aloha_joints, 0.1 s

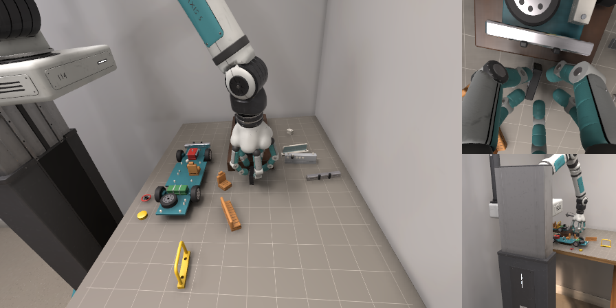R joints 13 56 96 17 29 18, 594 -82 46, 2 14 -99, 70 -71 -8, 39, tips 0 -27 147, 27 -8 146, 16 22 147, -16 22 146, -26 -9 146. Torso joints 806. Base. Camera 571 -560 406, -6 84 -55, 99 0 -11
[0.219, 0.985, 1.670, 0.294, 0.508, 0.322, 0.24, 0.000, -0.027, 0.147, 0.027, -0.008, 0.146, 0.016, 0.022, 0.147, -0.016, 0.022, 0.146, -0.026, -0.009, 0.146, 0.806, 0.000, 0.000, 0.000]

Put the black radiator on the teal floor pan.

[0.219, 0.996, 1.664, 0.295, 0.505, 0.316, 0.25, 0.000, -0.027, 0.147, 0.026, -0.008, 0.147, 0.017, 0.022, 0.147, -0.017, 0.023, 0.147, -0.026, -0.009, 0.147, 0.806, 0.000, 0.000, 0.000]
